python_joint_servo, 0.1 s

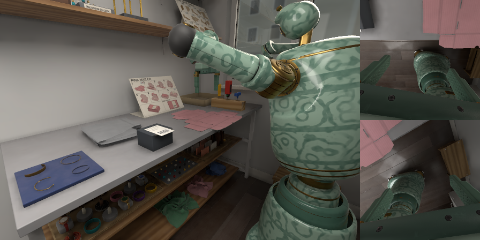R joints 150 58 -115 124 153 -111 97, 417 -256 223, 0 -1 -100, 0 -100 1, 110. L joints 147 58 -108 124 155 -113 100, 415 245 233, 0 -1 -100, 0 -100 1, 110. Torso joints 196. Base. Camera -191 815 338, 79 -54 -30, -57 -82 -2
right.servo_j([2.625, 1.015, -2.000, 2.162, 2.666, -1.930, 1.684])
right.gripper.move(0.110)
left.servo_j([2.560, 1.008, -1.887, 2.157, 2.704, -1.980, 1.752])
left.gripper.move(0.110)
torso.move(0.196)
base.move(0.000, 0.000, 0.000)

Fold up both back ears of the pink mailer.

right.servo_j([2.624, 1.013, -2.000, 2.160, 2.666, -1.930, 1.684])
left.servo_j([2.558, 1.009, -1.887, 2.155, 2.703, -1.980, 1.750])
base.move(0.017, -0.003, 0.033)
